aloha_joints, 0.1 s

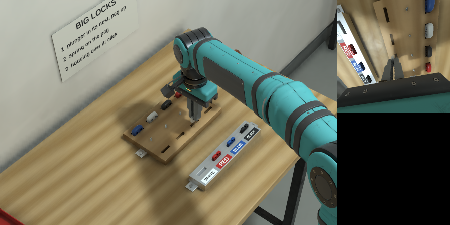R joints 0 5 104 0 71 67, 690 4 66, 0 0 -100, 92 40 0, 6. Camera -210 479 1141, 63 -28 -72, -43 -90 -3
[-0.008, 0.080, 1.823, -0.003, 1.237, 1.167, 0.05]

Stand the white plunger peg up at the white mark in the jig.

[-0.047, -0.016, 1.913, -0.003, 1.243, 1.206, 0.00]
